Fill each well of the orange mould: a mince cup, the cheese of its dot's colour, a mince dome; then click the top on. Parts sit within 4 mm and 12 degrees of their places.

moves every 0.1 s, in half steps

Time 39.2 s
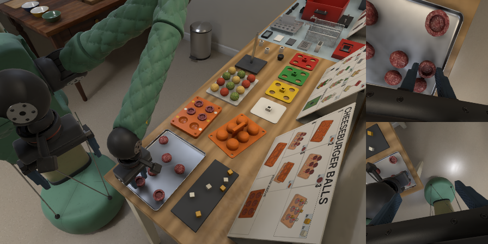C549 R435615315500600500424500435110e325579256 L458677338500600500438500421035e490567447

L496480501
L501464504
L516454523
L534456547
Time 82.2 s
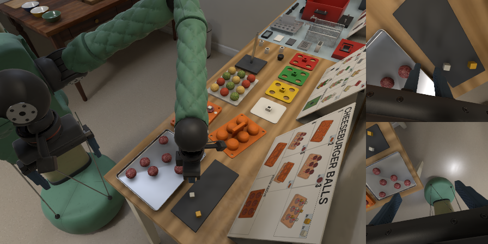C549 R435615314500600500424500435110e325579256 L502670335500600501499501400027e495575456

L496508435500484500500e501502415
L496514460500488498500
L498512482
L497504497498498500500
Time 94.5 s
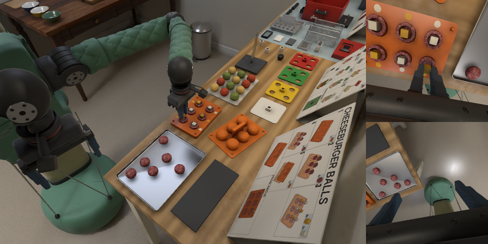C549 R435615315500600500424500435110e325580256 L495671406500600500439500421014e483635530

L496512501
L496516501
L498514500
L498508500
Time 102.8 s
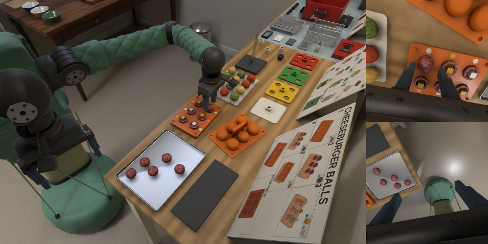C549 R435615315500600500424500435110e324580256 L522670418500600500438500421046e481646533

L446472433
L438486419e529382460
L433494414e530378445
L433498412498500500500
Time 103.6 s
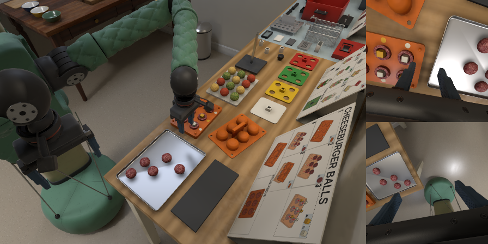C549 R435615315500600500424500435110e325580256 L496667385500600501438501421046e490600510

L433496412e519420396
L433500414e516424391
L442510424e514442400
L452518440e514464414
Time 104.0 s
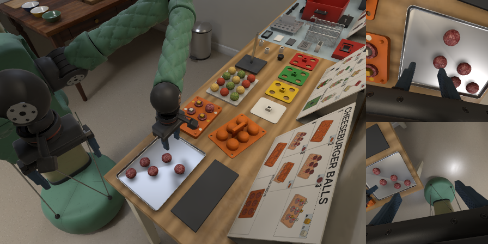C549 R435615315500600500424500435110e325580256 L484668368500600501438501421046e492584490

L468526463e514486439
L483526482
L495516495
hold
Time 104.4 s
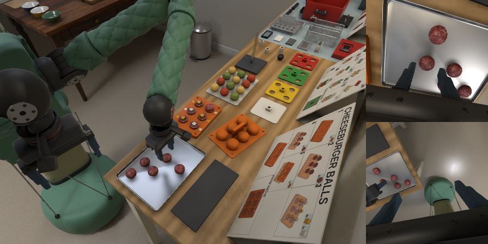C549 R435615315500600500424500435110e325579256 L479673362500600500438500421046e494582483

hold
hold
L496506499
L498516499
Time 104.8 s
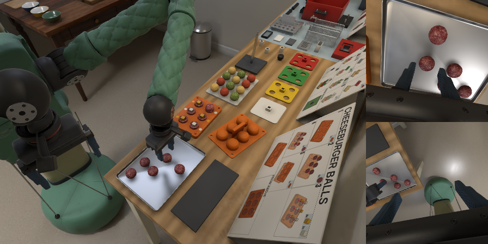C549 R435615315500600500424500435110e325580256 L479674362500600500438500421046e494582483

L498522500
L498522500
L496520501
L496514501
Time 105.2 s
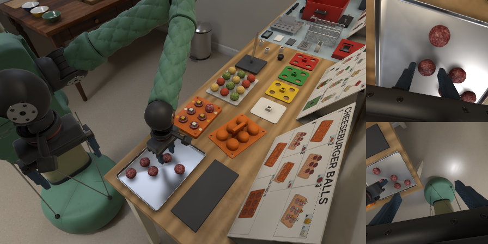C549 R435615315500600500424500435110e325580256 L479679362500600500438500421046e495584481

L496506501
L498502500
hold
hold
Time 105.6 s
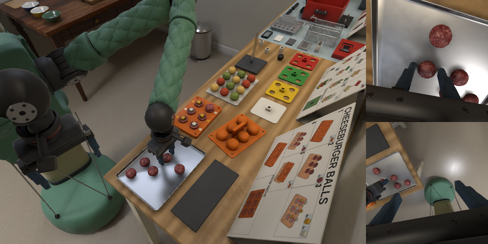C549 R435615315500600500424500435110e325579256 L479680362500600500438500421046e495584481

L496496499500500500486
hold
L498496500
hold
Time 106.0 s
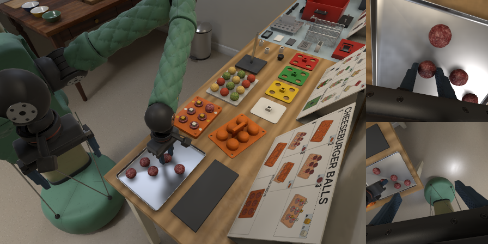C549 R435615315500600500424500435110e325580256 L479680362500600500438500421036e495584481

L498496500
L496496501500500498496
hold
hold
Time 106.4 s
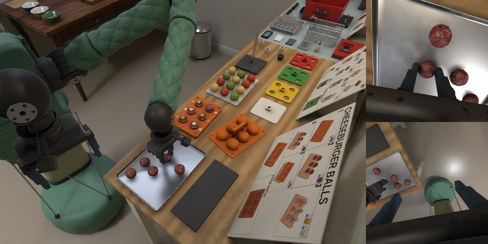C549 R435615315500600500424500435110e325580256 L479680362500600500438500421035e495584481

hold
L498480500
L499460502
L504438516e493500522
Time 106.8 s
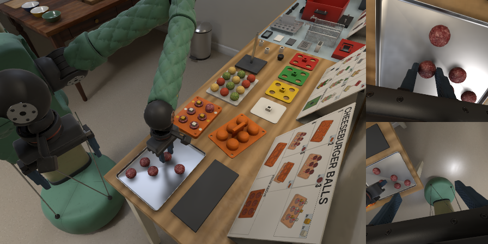C549 R435615315500600500424500435110e325580256 L479677362500600500438500421035e494583482

L513432536e491512546
L529448567e490540575
L541472589
L547490604
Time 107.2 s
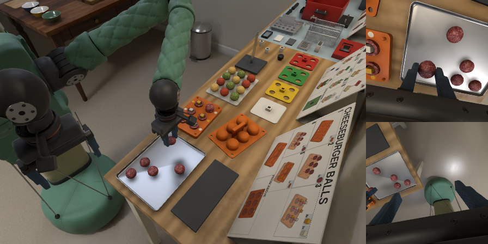C549 R435615315500600500424500435110e325580256 L485667374500600499438499421035e491591500

L547496604
L546498602
L547498604e478628586
L547498604e474644579
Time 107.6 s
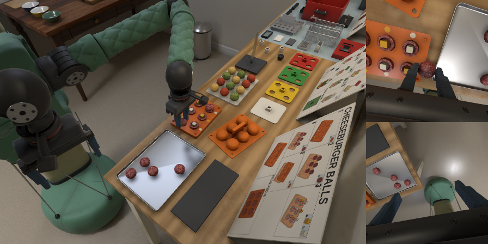C549 R435615315500600500424500435110e325580256 L495666395500600499438499422035e487615522

L547498606
L547498606
L546500602e465640533
L542504593
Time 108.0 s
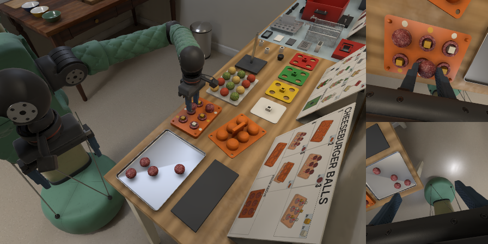C549 R435615315500600500424500435110e325580256 L506667416500600498438499422035e480651534

L534510580e465576525
L521516552e474532521
L512518530e484502517
L503510514
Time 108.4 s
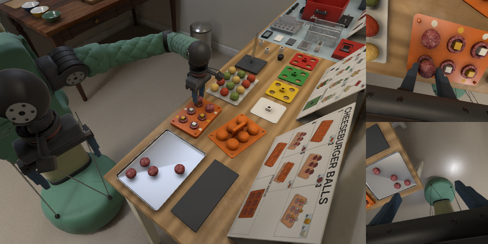C549 R435615315500600500424500435110e324580256 L511670428500600499438500421035e473662539

L499502504
hold
hold
L498504499
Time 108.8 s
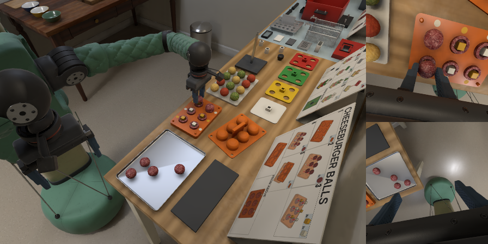C549 R435615315500600500424500435110e325580256 L512671429500600500438500421035e473663539

L500510498
L500514500
L498514500500500500500
L498508500
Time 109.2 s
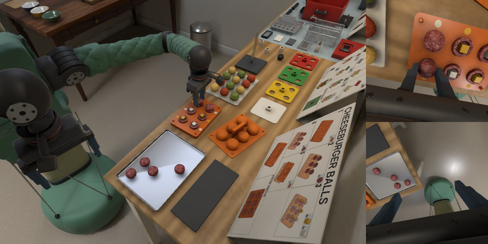C549 R435615315500600500424500435110e325580256 L512675429500600500438500421035e472664540

L498502499500500500511
hold
hold
L496496501
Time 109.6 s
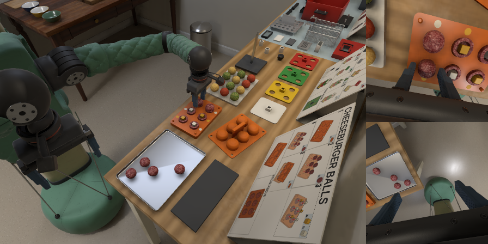C549 R435615315500600500424500435110e325580256 L512675428500600500438500421046e472664540

hold
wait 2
L498480500
L497466497
L489456474
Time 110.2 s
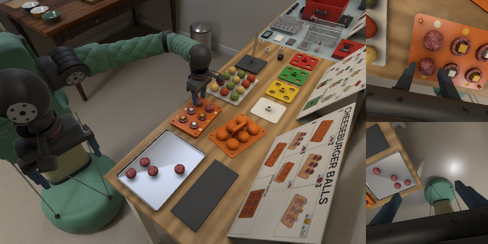C549 R435615315500600500424500435110e325580256 L512672428500600500438500421046e473662539

L483460449
L477472423
L472486406
L470494398
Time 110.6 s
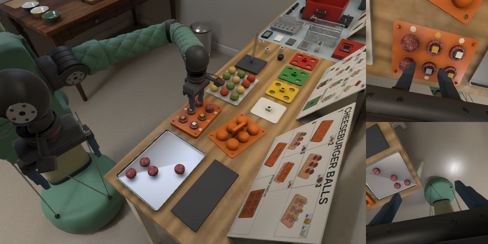C549 R435615315500600500424500435110e324580256 L508667414500600500438500421046e481642533

L470496396e544344429
L470496396e541352416
L470496396e538368404
L472496396498500500500e534378397
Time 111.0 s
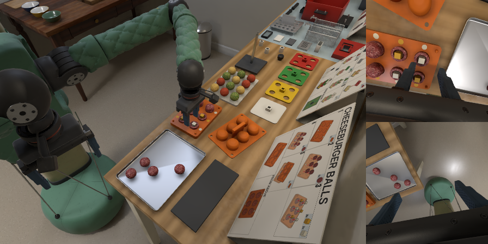C549 R435615315500600500424500435110e325580256 L502667393500600501438501421046e489613518

L469496394e531392391
L470496396e527408386
L470496396e524420383
L470496396e519428380
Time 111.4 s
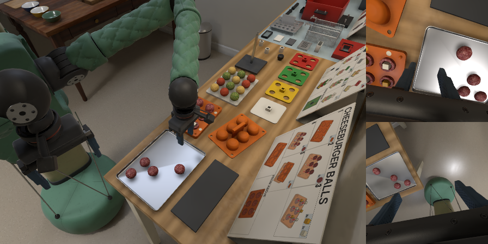C549 R435615315500600500424500435110e325580256 L497667371500600501438501421046e494592496

L471500402e516444383
L476510413e515462393
L478520429e514478408
L485526458
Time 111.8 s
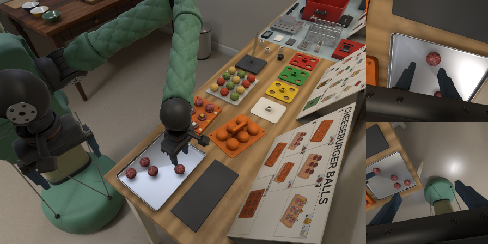C549 R435615315500600500424500435110e325579256 L492669353500600501438501421046e496583476

L493524481
L497514497
hold
hold
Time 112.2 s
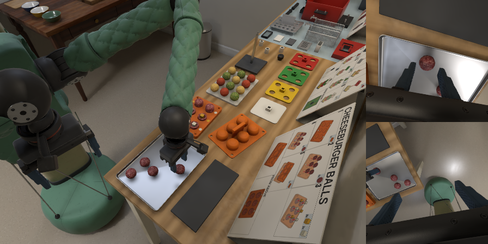C549 R435615315500600500424500435110e325579256 L491673351500600500438500421046e497583472

hold
L498506499
L500516498
L500524500
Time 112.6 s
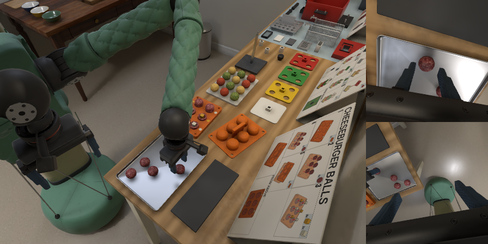C549 R435615315500600500424500435110e325579256 L491675350500600500438500421046e497583472

L498524500
L496520501
L498514500
L498506500
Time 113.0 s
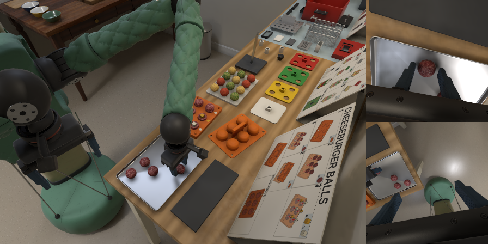C549 R435615315500600500424500435110e325579256 L491679350500600500438500421046e498584471

L498502500
hold
L496498501500500500487
hold
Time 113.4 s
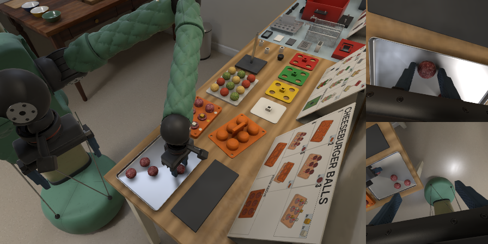C549 R435615315500600500424500435110e325579256 L491680350500600500438500421046e498585471

hold
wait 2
L498496500500500500496
hold
hold
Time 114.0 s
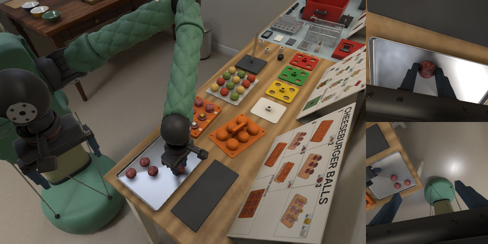C549 R435615315500600500424500435110e325579256 L491680350500600500438500421035e498585471

L498480500
L499460502
L504438517e495498520
L512432538e492506543
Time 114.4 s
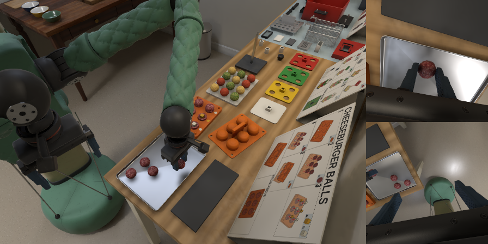C549 R435615315500600500424500435110e325579256 L492672353500600500438500421035e497583474

L523448568e491520570
L532470593e492540591
L537490606e492560599
L540496610e488572602
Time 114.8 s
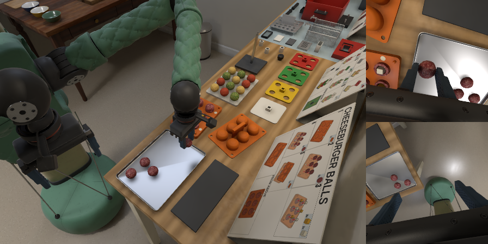C549 R435615315500600500424500435110e325579256 L500667371500600499438499421035e494592494

L539498608e483578597
L539498608e480586594
L539496608e477596588
L538498604
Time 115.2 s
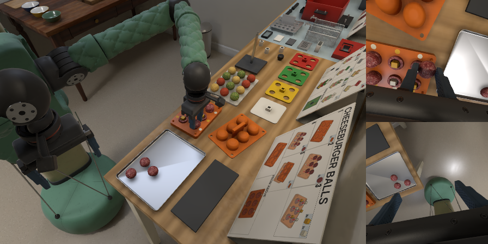C549 R435615315500600500424500435110e325580256 L508667393499600499438499422035e490611516

L535504597
L529508581
L518516555
L510520531
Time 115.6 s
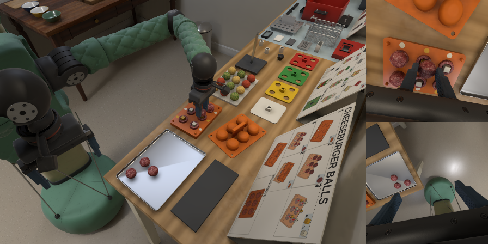C549 R435615315500600500424500435110e324580256 L514670408499600499438499422035e484632529

L503512512
L499502504
hold
hold
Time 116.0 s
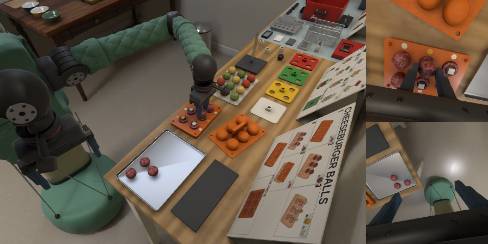C549 R435615315500600500424500435110e324580256 L514671409500600500438500421035e484634530

L498504500
L498510500
L496514501
L496512501
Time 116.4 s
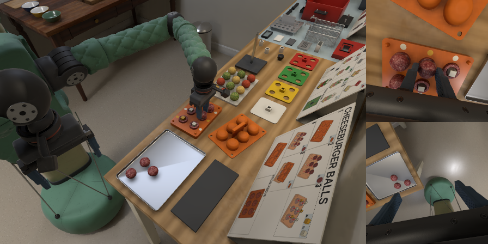C549 R435615315500600500424500435110e325580256 L514674409500600500438500421035e483635530

L496508501
L498504500500500498510
hold
hold
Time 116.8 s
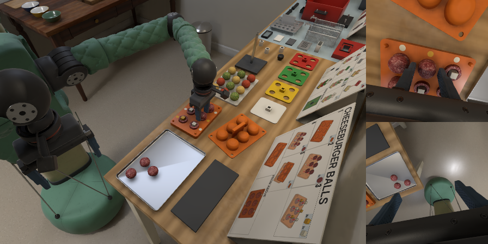C549 R435615315500600500424500435110e325580256 L514675409500600500438500421045e483636530

hold
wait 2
L496480501
L493462498
L474456480
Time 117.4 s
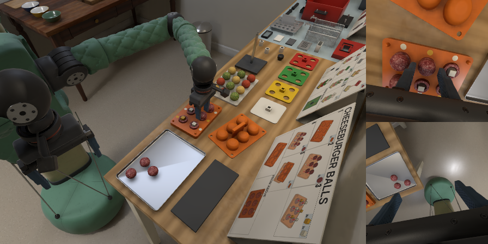C549 R435615315500600500424500435110e325580256 L514672409500600500438500421045e483635530

L452460458
L433472438e524410455
L422486429e525404444
L415496424e525400436
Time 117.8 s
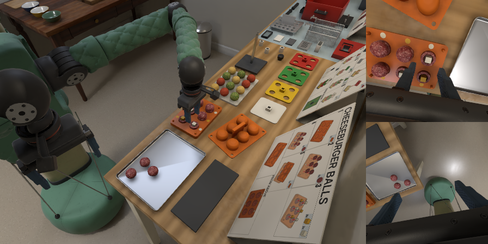C549 R435615315500600500424500435110e324580256 L502667397501600500438501421045e487619522

L417496426e523404428
L416496426e523406418
L415496422e522408408
L415496422e519410402
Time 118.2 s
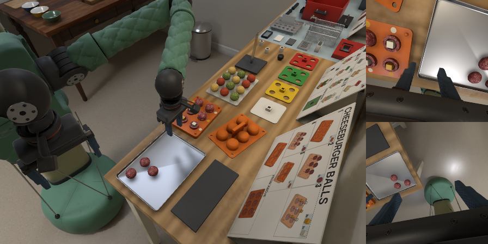C549 R435615315500600500424500435110e325580256 L485667382501600501438501421045e491600507

L415498422e515418397
L415496422e512422392
L418500428e510434390
L428508436e509448397
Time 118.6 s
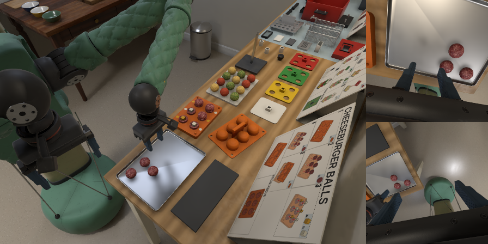C549 R435615315500600500424500435110e325580256 L468667366501600501438501421045e493583487

L441518447e508466409
L463526466
L480526484
L493516496
